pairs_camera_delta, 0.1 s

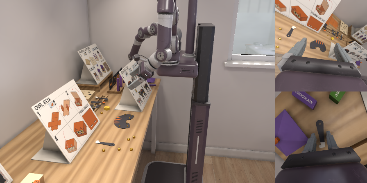R 7 -91 2199, 22 96 17, -56 27 -78, 36. L -29 -57 1282, -67 51 54, 7 -68 73, 94. Base. Camera 1478, 0 -94 -33

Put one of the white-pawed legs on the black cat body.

R: position x=+0 y=+6 z=+3 rotation rx=+0.3 ry=+0.0 rz=+0.1 | L: position x=+0 y=+0 z=+0 | base forward=+0 left=+0 turn_left=+0.0
